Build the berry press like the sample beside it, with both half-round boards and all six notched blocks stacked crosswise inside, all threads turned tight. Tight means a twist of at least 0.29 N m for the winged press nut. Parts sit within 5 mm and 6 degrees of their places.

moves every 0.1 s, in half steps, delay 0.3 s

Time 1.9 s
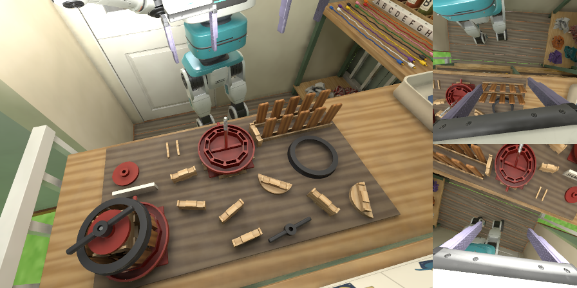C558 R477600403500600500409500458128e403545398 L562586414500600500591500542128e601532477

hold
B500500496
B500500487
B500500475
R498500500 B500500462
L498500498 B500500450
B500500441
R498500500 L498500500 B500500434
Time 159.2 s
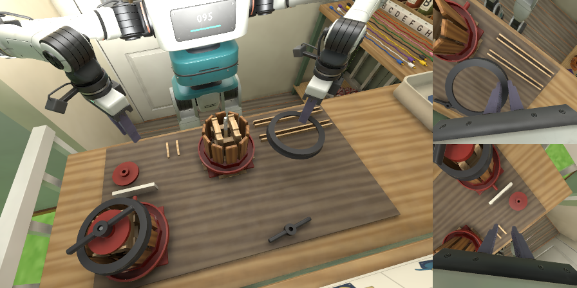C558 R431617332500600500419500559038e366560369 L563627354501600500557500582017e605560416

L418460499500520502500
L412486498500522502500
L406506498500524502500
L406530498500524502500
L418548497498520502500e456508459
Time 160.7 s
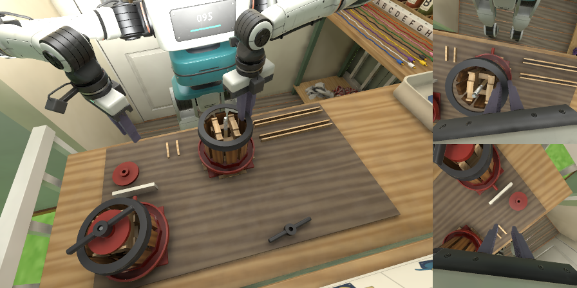C558 R431617332500600500419500559038e366560369 L517623353501600501585499552017e580552392

L502502500
L502508500
L502514500
L500520500
L500520500
hold
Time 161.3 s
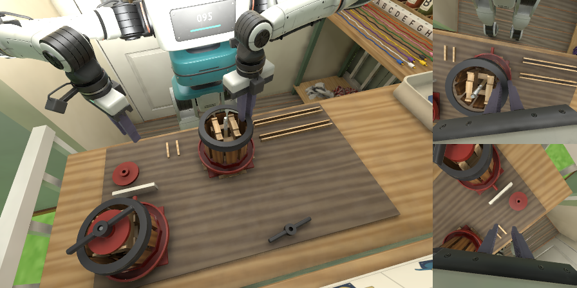C558 R431617332500600500419500559038e366560369 L517624353501600500585499552017e580552392

L500506500
hold
hold
L500506500500500498510
L502506500500500498509
L502506500500500500500
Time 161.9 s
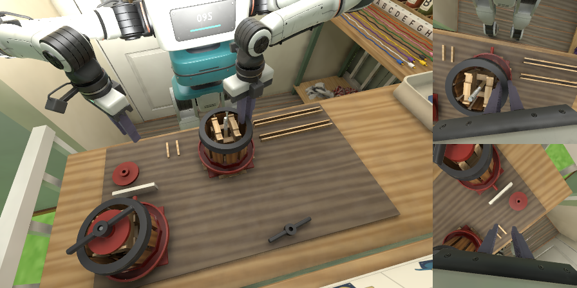C558 R431617332500600500419500559038e366560369 L517627353501600500585499552017e581554391

hold
hold
L500482502
L500462500498500502506
L496440498
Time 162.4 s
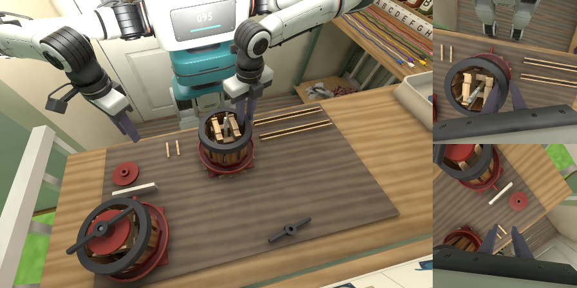C558 R432617332500600500419500559038e366560369 L517628353501600500585499552026e580554391

L491424495500500502540
L474428485500500502540e468464496
L453446473500500500540
L441478465502500498540
L438510463502500500540
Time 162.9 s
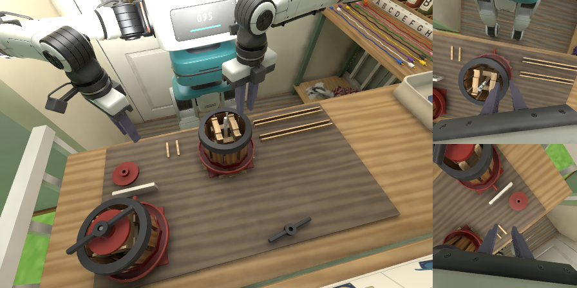C558 R432617332500600500419500559038e366560369 L515614352500600499585501552034e580550393

L455544471500500500540
L476568483498500500540
L491556493498500502540
L498524500498500502524
hold
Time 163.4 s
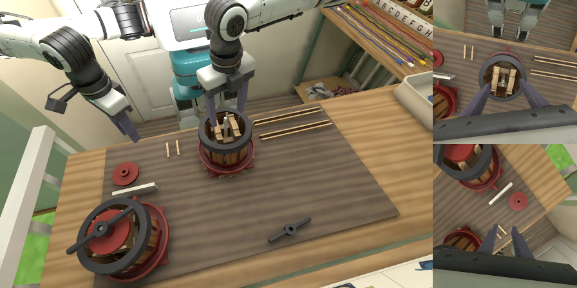C558 R431617332500600500419500559038e366560369 L502615343500600500585499552093e565548385

L500500500
hold
hold
hold
L500512500502500500500
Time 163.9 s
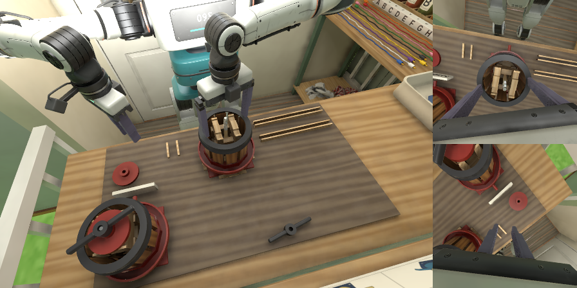C558 R431617332500600500419500559038e366560369 L501620343500600499585501552128e565552384

L500522500
L500526500
L500522500
L498522500
L498522500
L498512502
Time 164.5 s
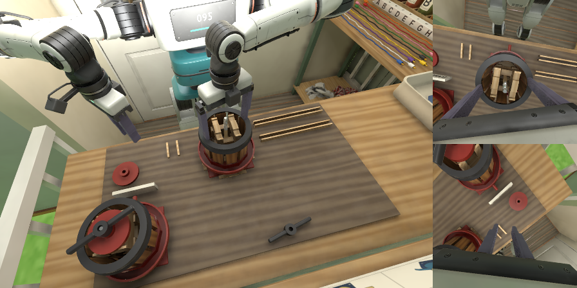C558 R431617332500600500419500559038e366560369 L501624343500600500585500552128e565553383

L498506502
L500504502
hold
hold
hold
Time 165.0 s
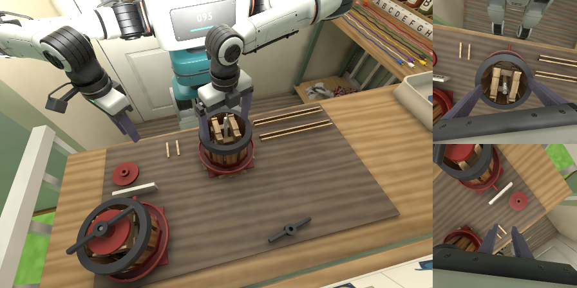C558 R432617332500600500419500559038e366560369 L501625343500600500585500552128e565554383

R492512497 L502484502e500486504
R483526494500502500509 L508464503e503476510
R465550490500504500500 L523438507
R451570485500504500521 L544426517
R444584482500506500500 L572444526
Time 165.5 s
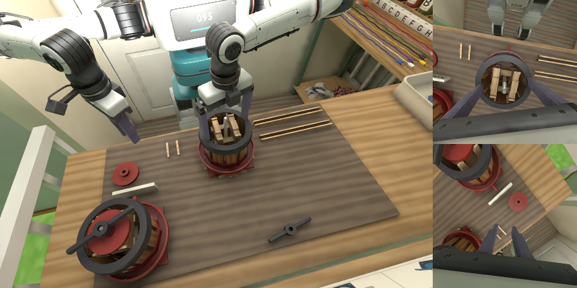C558 R430619331500600500420500559038e366561369 L502622343500600500585500552128e565553383

R440590479500506500522 L593472533
R436592477500506502500 L610496538
R438590479e484520520 L620508544e595512569
R455578487500504500500 L624516546e592518579
R475562491 L626516546e585526584
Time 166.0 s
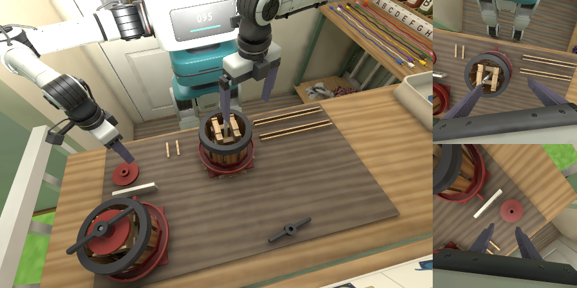C558 R416640327501600500423500563060e359570375 L520610350499600499585501552128e578547393

R489540495 L626518546e575532587
R496518498 L626520546e566536592
R500506500 L622520544e554536591
L610516540
L583512529
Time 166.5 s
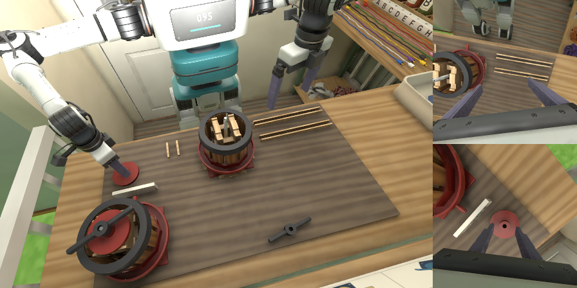C558 R407657323500600501424500565060e357574377 L553614363499600499585501552128e603554415

L552508518
L523504509
hold
L500500500
hold
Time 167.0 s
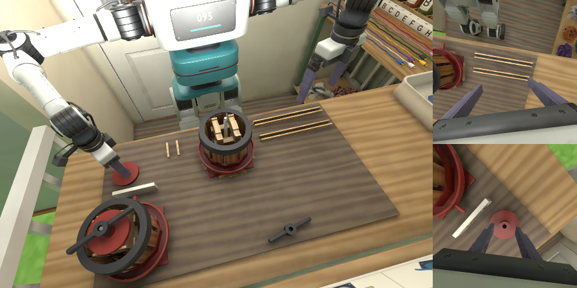C558 R407657324500600500424500565060e357574377 L576617371499600500585501552128e613562435

R500502500
R498514498
R498526496498500502500
R498530498
R500526500500500500460
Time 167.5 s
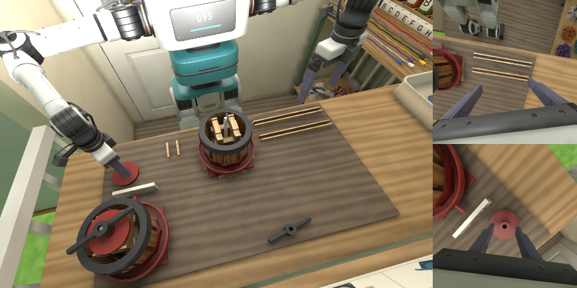C558 R407658323500600500424500565060e357574377 L576617371500600500585500552128e613562436

R498514500500500500460
R500504500500500500460
hold
R500500500500500500460
R500500500500500500471
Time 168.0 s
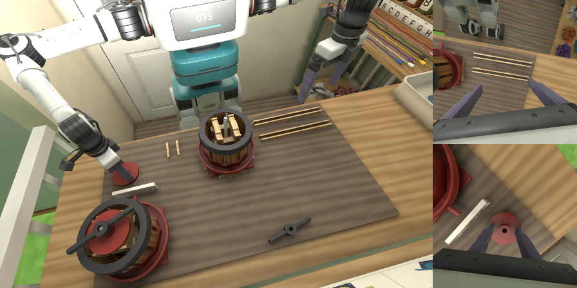C558 R407663323499600500424500565058e358575376 L576617371500600500585500552128e613562436

R500498500
R500484500
R504466500
R522442502
R544426507500502500500
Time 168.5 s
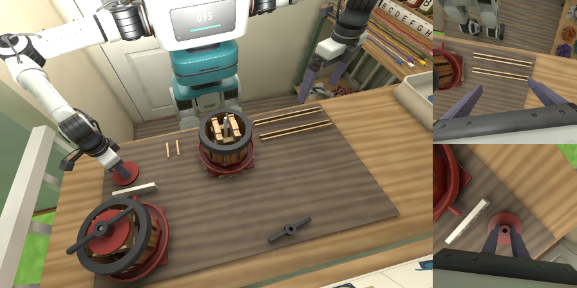C558 R407663323500600500424500565029e358575376 L576617371500600500585500552128e613562436

R573422512 L502500500
R593426518500502500500
R602426521500504500500e544460453
R604424522e552454451
R602424521500502500500e558456452
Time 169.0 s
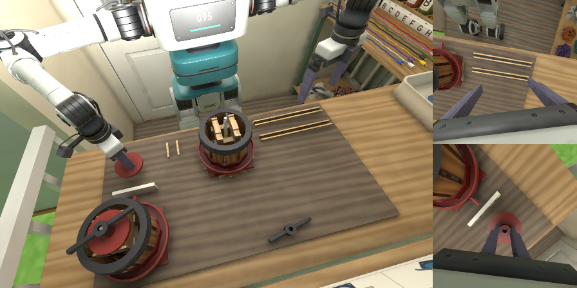C558 R419647325499600500425500566029e360572374 L576617371500600500585500552128e613562436

R602426521500504498500e565454455
R602426519500504498500e573450458
R602426519e579450462
R602424519500502500500e582450469
R602424521500504500500e587450476
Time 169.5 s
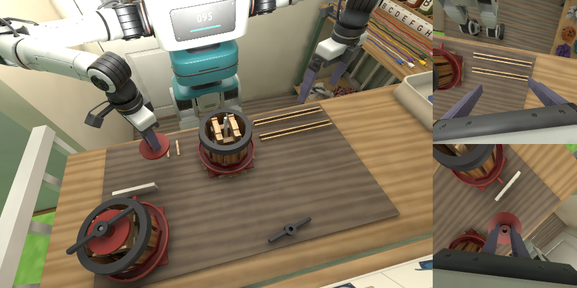C558 R447627332499600500427499569029e375560360 L576617371500600500585500552128e613562436

R604426522498504498500e590450484
R602428521e592454490
R598432519500502498500e591460496
R593446518500504500500e588468502
R585478517e580484501
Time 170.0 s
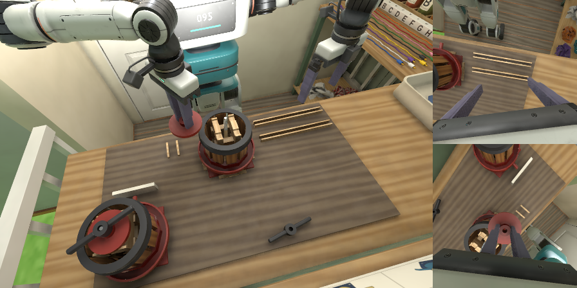C558 R475607338499600500429500571029e400546353 L576617371500600500585500552128e613562435

R575512514498502498500e567498497
R555538510e545510493
R532552506e525518491
R512540503
R502520500500500500500
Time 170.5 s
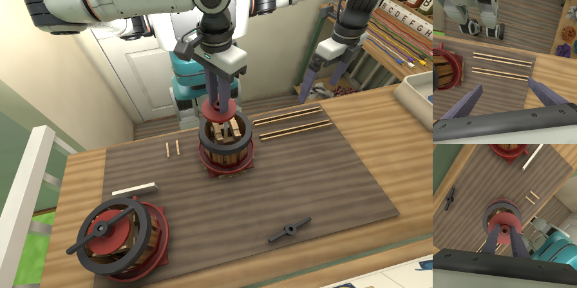C558 R499602343500600500431500572029e423540352 L576617371500600500585500552128e613563436

R500504500
hold
hold
R498504500
R498514500
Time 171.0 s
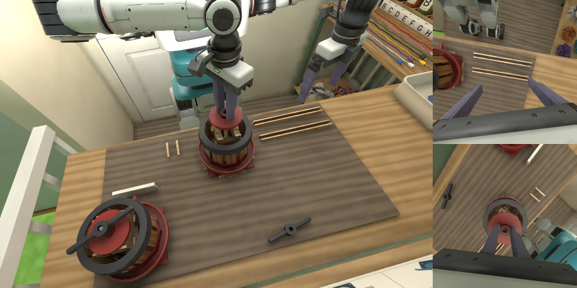C558 R501609343500600500431500572029e427543351 L576617371500600500585500552128e613563436

R500522500
R500524500
R500526502
R500526502
R500524500
R498520500
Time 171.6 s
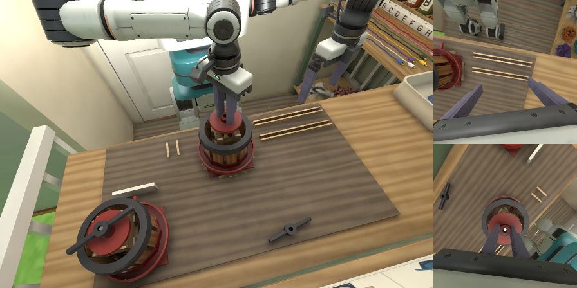C558 R501614343500600500431500573029e426545350 L576617371500600500585500552128e613563436

R500510500
hold
hold
hold
R500502500500500500517 L500490500
